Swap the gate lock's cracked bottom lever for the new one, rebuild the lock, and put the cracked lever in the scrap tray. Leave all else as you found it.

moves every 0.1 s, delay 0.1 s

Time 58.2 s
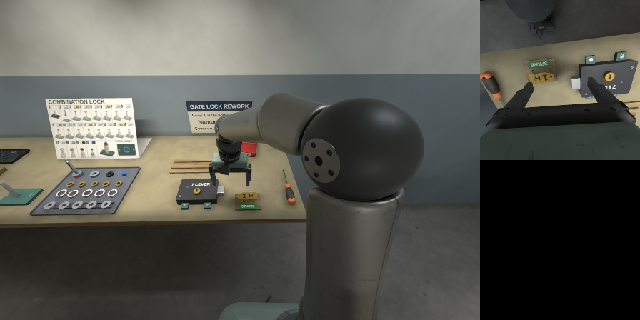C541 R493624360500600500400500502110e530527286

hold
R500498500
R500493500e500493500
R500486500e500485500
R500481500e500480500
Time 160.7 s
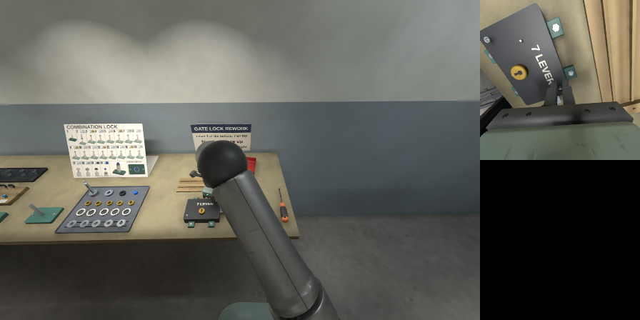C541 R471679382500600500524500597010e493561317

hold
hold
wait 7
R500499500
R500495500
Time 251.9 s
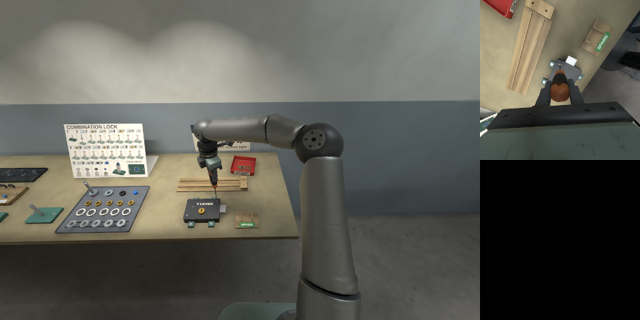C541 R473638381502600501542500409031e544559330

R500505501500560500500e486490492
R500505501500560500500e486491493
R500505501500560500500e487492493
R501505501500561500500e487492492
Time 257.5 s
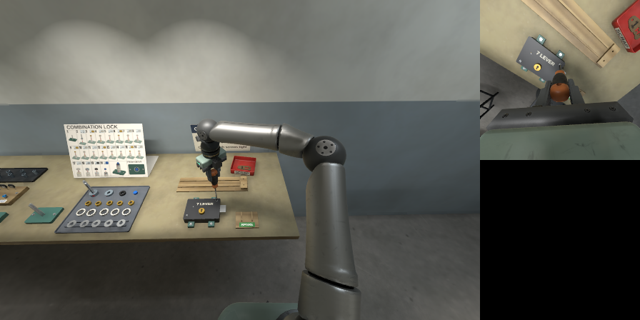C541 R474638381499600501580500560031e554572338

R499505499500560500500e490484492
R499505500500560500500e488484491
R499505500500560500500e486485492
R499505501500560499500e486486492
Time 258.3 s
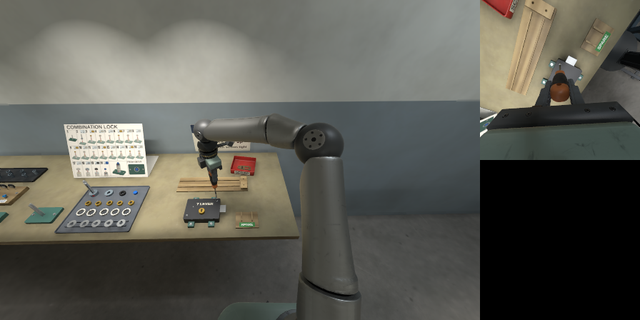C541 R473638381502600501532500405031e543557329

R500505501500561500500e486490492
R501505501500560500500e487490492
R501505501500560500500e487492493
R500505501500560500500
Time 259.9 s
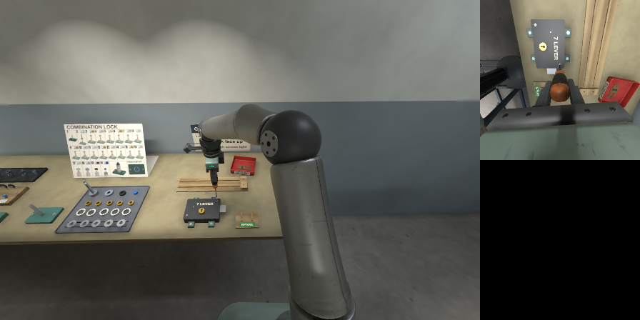C541 R474638382498600500512500599031e521543312

R500505499500556500500e489498493
R500505499500535500500
R500505500500513500500
hold
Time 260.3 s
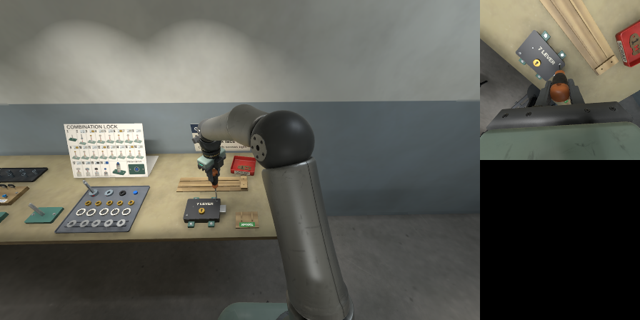C541 R474638381498600501561500579031e518542310

hold
R500498500500499500500
R501493501500494500500
R501493501500483500500
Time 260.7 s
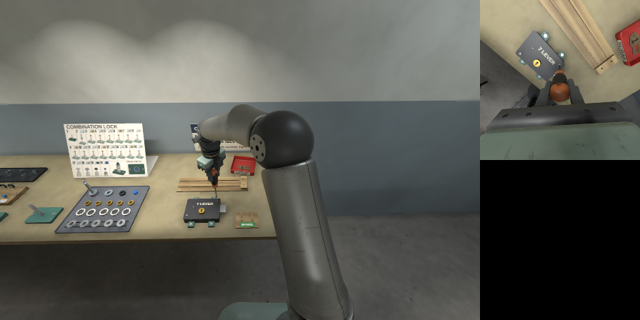C541 R474637381498600501559500581031e518542310

R500497501500471500500
R499500501499458500500
R500500501499447500500
R500500502500442501500e515505511
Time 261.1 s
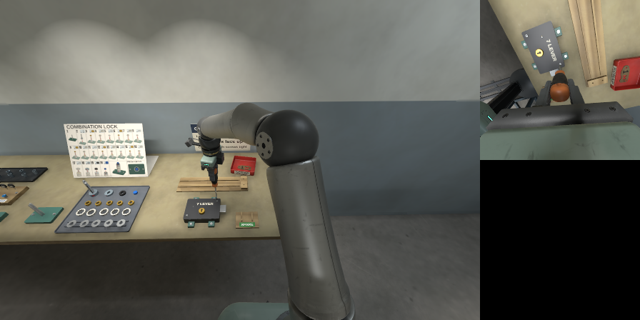C541 R474636381498600499500501600031e521543312

R500501501500441501500
R500500501500442500500
R499500501500442500500
R499500501499442500500e512508512
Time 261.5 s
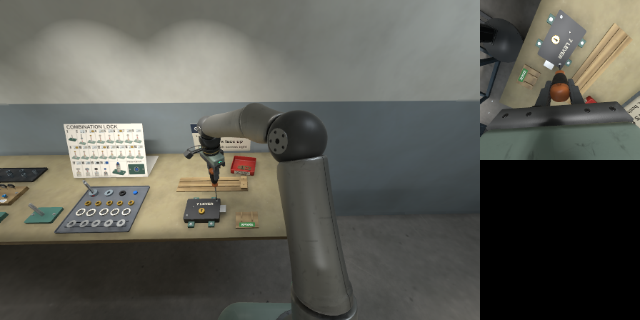C541 R474636382499600498422500562031e527545317

R499500501499441500500
R499500500500441500500
R498500499500442500500
R499500499500442500500e513509510
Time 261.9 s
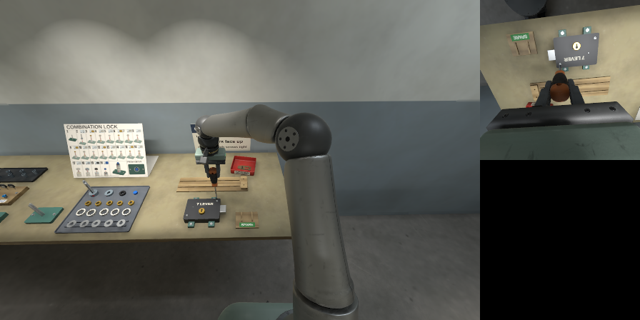C541 R474636382501600498401501489031e531548320

R499500499500441500500
R500500499499441500500
R499500499500442500500
R500501499500441500500e514509509
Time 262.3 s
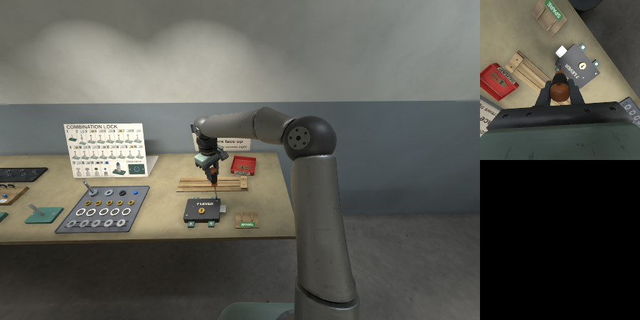C541 R473636382502600499456500410031e537552325

R500500498500441500500
R500500499499442500500
R500500499500442500500e514512509
R501500499500441500500
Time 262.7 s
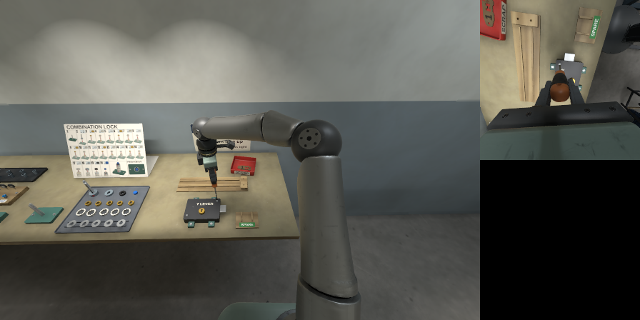C541 R473637381503600501532500405031e541556328

R502500499500441500500
R501500499499441500500
R501500500499442500500e514517511
R501500501500442500500
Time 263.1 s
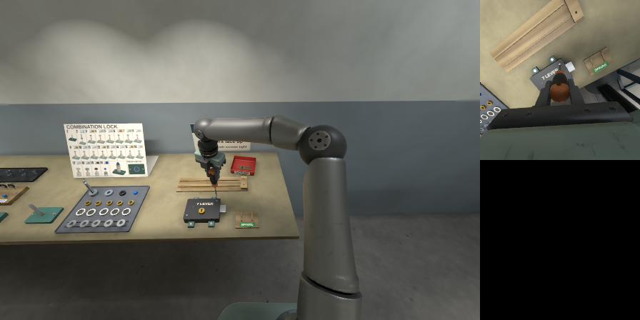C541 R474636381501600502594500467031e548561331

R501500500500442501500
R501500500500441500500e512518510
R501501501500443500500
R501506501499457500500
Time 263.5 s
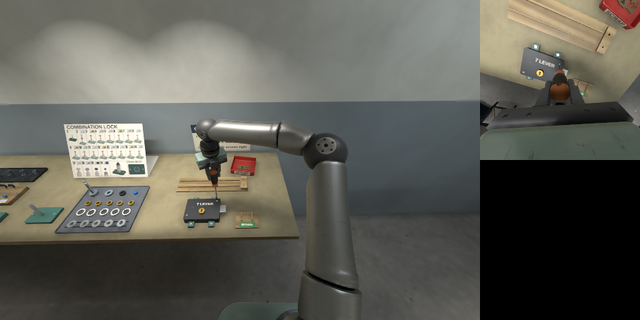C541 R474637381499600502580500561031e554571337

R500509500499477500500
R499507500500512500500
R499505499500543500500e495490495
R499505499500557500500e492486493
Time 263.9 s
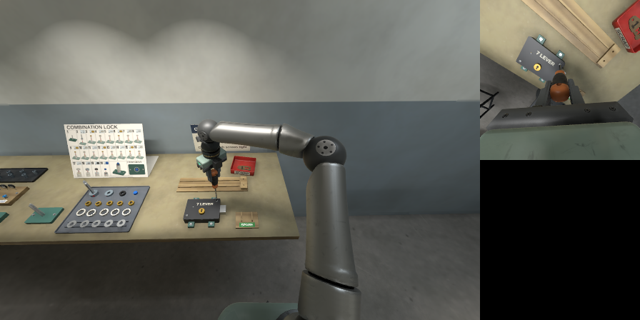C541 R474638381498600501580501560031e554572338

R499505499500560500500e490484492
R499505500500560499500e488485492
R498505500500560499500e486485492
R499505500500561500500e486485491
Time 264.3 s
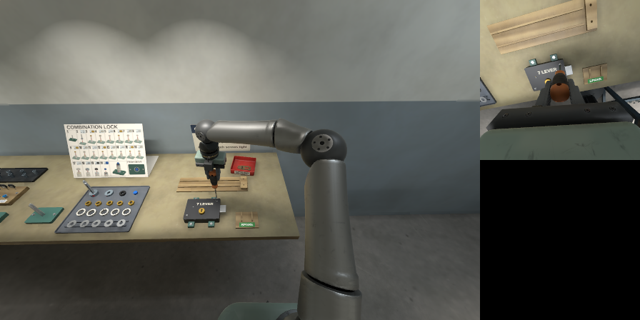C541 R474638381500600502597500477031e550565334

R499505500500561500500e486486491
R499505501500560500500e485488492
R499505501500560499500e485489492
R500505501500560500500e485490493
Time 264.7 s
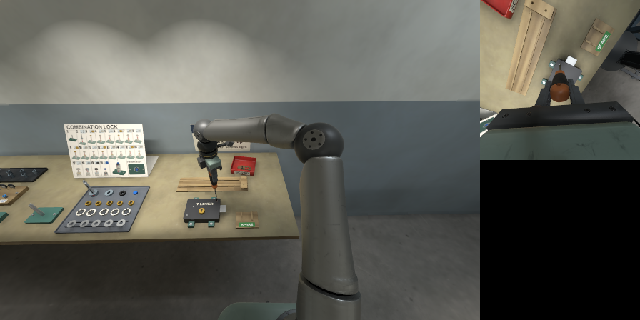C541 R473638381502600501542500409031e544558330

R500505501500560500500e486490492
R500505501500561500500e486491493
R500505501500561500500
R501505501500560500500
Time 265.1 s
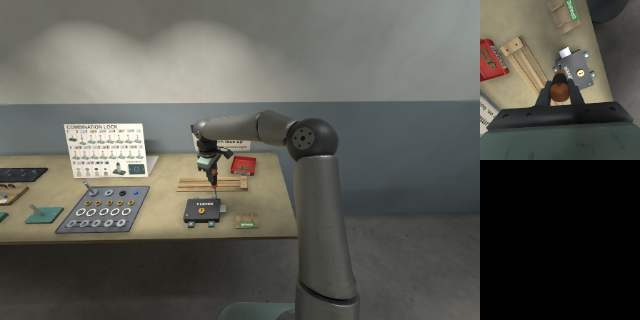C541 R473638382502600499445500416031e537553326

R501505501500560500500
R501505501499560500500
R501505501499560500500e489495494
R501505500500561500500e490495493
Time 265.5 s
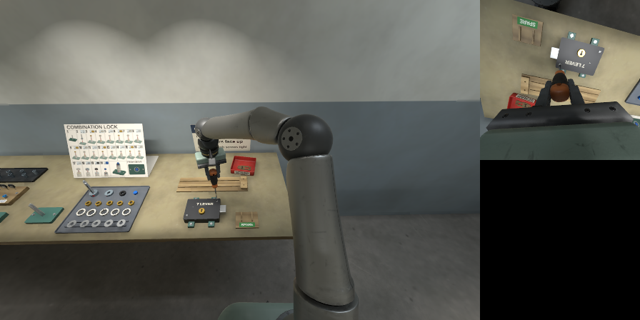C541 R473638382501600498402500479031e532550322

R501505500500561500500e489494492
R501505500500560500500e488494491
R501505500500560500500e487493491
R501505499500560500500e487493490
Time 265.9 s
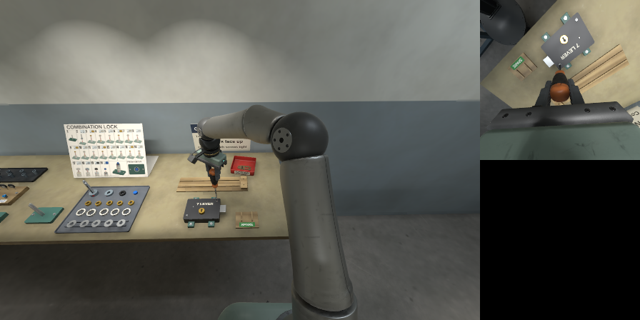C541 R474638382498600498430500571031e527546317

R500505499500561500500e487494490
R500505499500561500500e487495490
R500505499500560500500e487496491
R500505499500560500500e486496491
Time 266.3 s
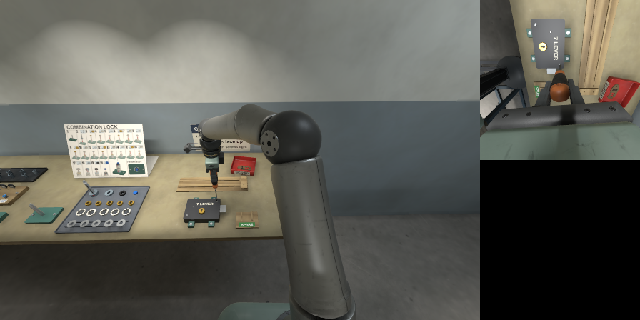C541 R474638382498600500501500600031e523544314

R500505499500557500500e486497492
R499505499500536500500
R500505500500513500500
R500505500
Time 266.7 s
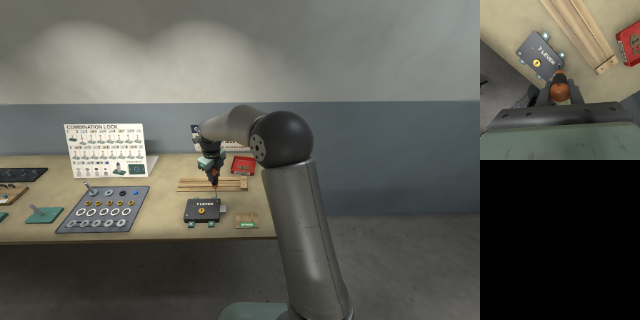C541 R474638381498600501561500579031e518542310

hold
R500504500
R500498500500499500500
R500493500500494500500
R500493501500483500500
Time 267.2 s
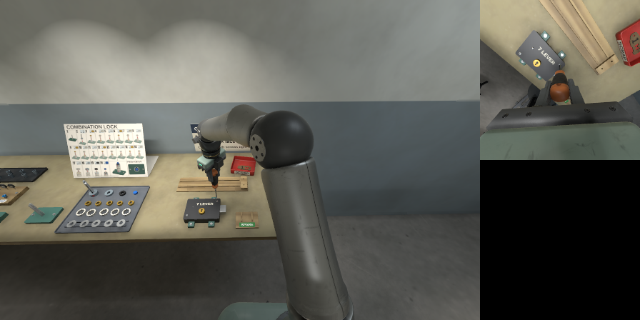C541 R474637381498600501557500582031e518542310

R500497501500471500500
R500501501500458500500
R500500501500447500500
R500500502500442500500e514506512
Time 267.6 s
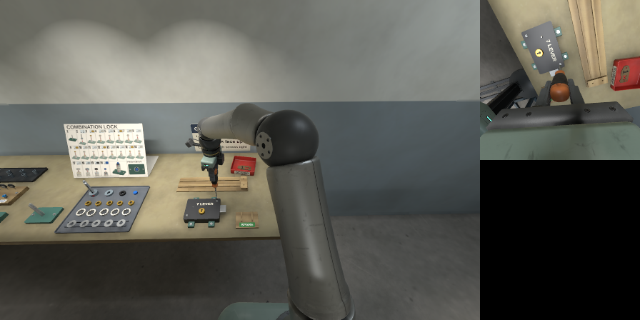C541 R474637382498600500500500600031e521543312

R500500502499442500500
R500500501499442500500
R498500500500442501500
R499500500500441500500
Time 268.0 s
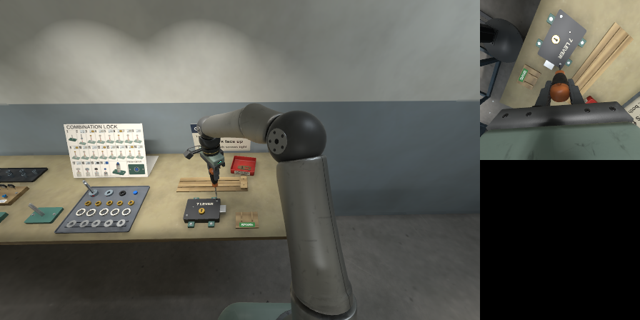C541 R474637382499600498429501571031e526545316

R499500501500441500500e513508512
R498500500499442500500
R499500500499442500500
R499500499500441500500
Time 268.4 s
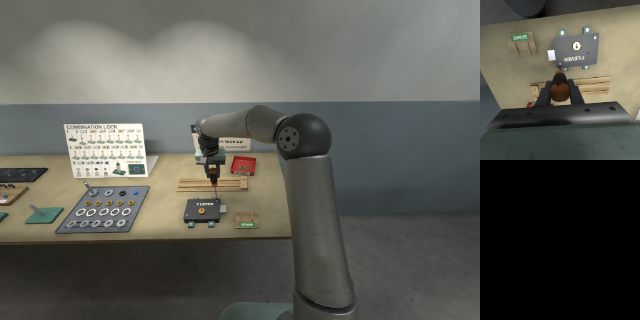C541 R473637382501600497401500489031e531548320

R499500499500441500500e513509509
R500500499500441500500
R500500499500442500500
R499500498499442500500
